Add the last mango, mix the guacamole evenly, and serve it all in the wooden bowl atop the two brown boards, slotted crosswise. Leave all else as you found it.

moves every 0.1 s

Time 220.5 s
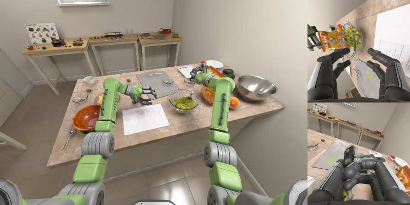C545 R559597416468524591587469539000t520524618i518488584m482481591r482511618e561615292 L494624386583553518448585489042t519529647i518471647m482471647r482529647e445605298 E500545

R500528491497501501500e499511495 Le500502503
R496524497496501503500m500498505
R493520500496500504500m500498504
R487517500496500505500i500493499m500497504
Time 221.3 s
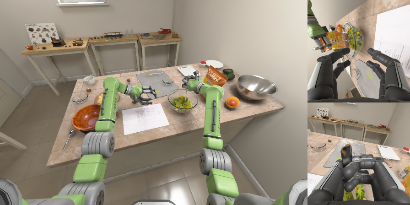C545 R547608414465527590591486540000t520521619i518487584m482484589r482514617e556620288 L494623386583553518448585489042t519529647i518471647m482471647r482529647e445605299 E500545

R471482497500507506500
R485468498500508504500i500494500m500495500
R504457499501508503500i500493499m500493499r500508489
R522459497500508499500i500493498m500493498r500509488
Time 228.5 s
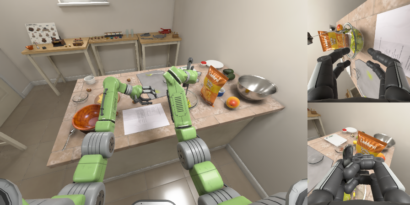C545 R558590398564538567576482438000t520523618i518487583m482483587r482515616e534609293 L495623386583553518448585489042t519529647i518471647m482471647r482529647e446605299 E500545

hold
hold
Ri500494500
Ri500493498
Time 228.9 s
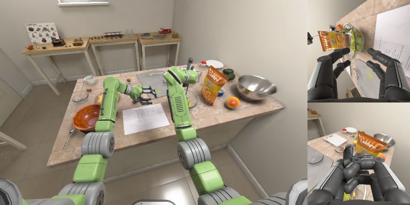C545 R558590398564538567576482438000t520523618i518488583m482483587r482515616e534609293 L495623386583553518448585489042t519529647i518471647m482471647r482529647e446605299 E500545

hold
hold
hold
hold
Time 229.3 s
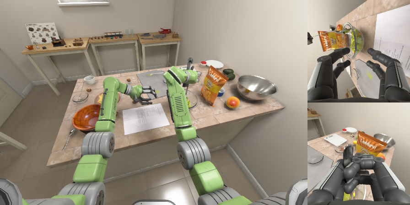C545 R558590398564538567576482438000t520523617i518488583m482483587r482515616e534609293 L495623386583553518448585489042t519529647i518471647m482471647r482529647e446605299 E500545

R501501498
R505512496499503499500
R508524494498505499500
R504530496500504499500
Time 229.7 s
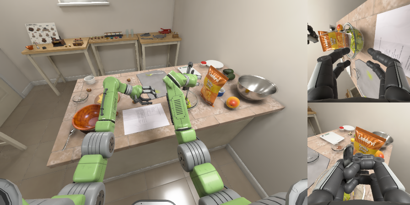C545 R561597396567538563573480434000t520523617i518488583m482483587r482514616e535611292 L495623386583553518448585489042t519529647i518471647m482471647r482529647e446605299 E500545

R499531500502501499500
R496528505502499499500i500494500m500497505
R496522509503499499500i500493498
R497516514504500499500
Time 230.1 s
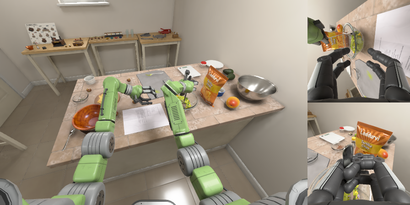C545 R560607400568533565572483433000t520524617i518488582m482483588r482514616e535616290 L495623386583553518448585489042t519529647i518471647m482471647r482529647e446605299 E500545

R498512520505499499500m500497504
R501508525508499498500m500497503
R504502529511500497500m500495502
R507491530509501498500i500495502m500496502
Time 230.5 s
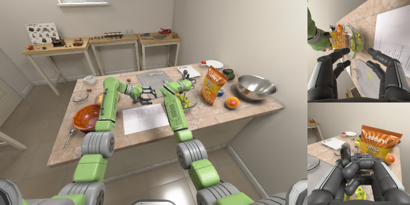C545 R561608411569525568572487432000t520522619i518486583m482485584r482516615e534615296 L495623387583553518448585489042t519529647i518471647m482471647r482529647e446605300 E500545

R507480527i500495501m500495500
R505466514504501501500i500494500m500494499
R502458499503502501500
R503457491505502499500i500493498m500493498r500507488
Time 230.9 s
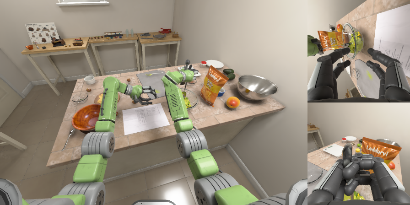C545 R562594415570523567571489430000t520523618i518487583m482484584r482516615e534607302 L495623386583553518448585489042t519529647i518471647m482471647r482529647e446605298 E500545

R506465491506502496500m500494500
R514477502507502494500
R518492514508502493500
R507517514507501494500
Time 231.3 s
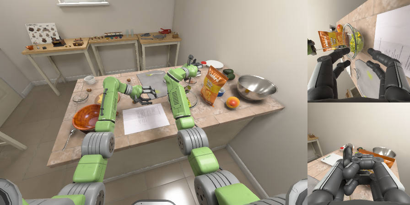C545 R568587418574510567568491427000t520523618i518487583m482483584r482515615e535606304 L495623386583553518448585489042t519529647i518471647m482471647r482529647e446605299 E500545

R493538507505500497500
R489540501502500500500
R493530499500500503500
R495520497499500505500
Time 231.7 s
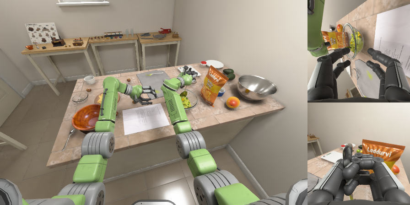C545 R564602419573509567568493427000t520523617i518487582m482483585r482516615e534611303 L495623386583553518448585489042t519529647i518471647m482471647r482529647e446605299 E500545

R496515495498499505500
R497513489496499504500i500495501m500498505
R496512483494500504500i500494499
R493509476491501504500i500493499
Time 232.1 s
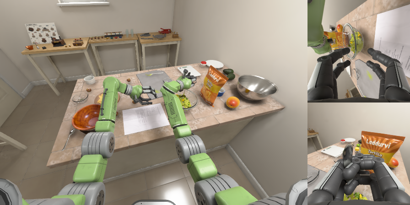C545 R562607414572518567569492428000t520524617i518488582m482483585r482515616e534614299 L495623386583553518448585489042t519529647i518471647m482471647r482529647e446605299 E500545

R491504472489500504500i500494498
R490495470491497503500r500509486
R491483474495493501500m500498505
R495466488498492501500
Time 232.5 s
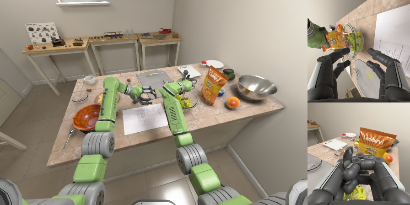C545 R559604404567525570573488433000t520525616i518489581m482483586r482514616e534618291 L495623386583553518448585489042t519529647i518471647m482471647r482529647e446605299 E500545

R499457505499493501500
R502457522502493501500i500495501m500497504
R503466534505493500500i500494499m500497504
R502478540510494500500i500493498m500496503
